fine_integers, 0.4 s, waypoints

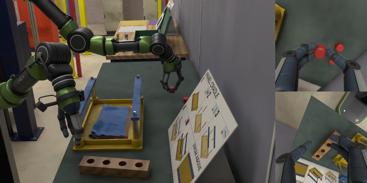R 421 -385 198, 0 0 -100, -59 81 0, 41, tips 0 -30 145, 12 29 147, -12 29 146. L 730 215 84, 0 0 -100, 88 48 0, 17, tips 0 17 144, 12 -17 146, -12 -17 146. Base. Camera 671 -1145 668, -7 91 -40, 100 6 -4
42117,-38488,19760,-9700,29835,8,4141,0,-2987,14538,1151,2862,14674,-1152,2866,14635,72976,21475,8430,15944,27039,0,1667,0,1656,14411,1151,-1741,14601,-1151,-1701,14608,0,0,0

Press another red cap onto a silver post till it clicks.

42122,-38512,19691,-9698,29831,9,4103,0,-2942,14553,1151,2898,14681,-1151,2877,14628,70979,21356,16430,16064,27016,-42,195,0,-444,13468,1152,124,13833,-1151,253,13743,-58,88,1
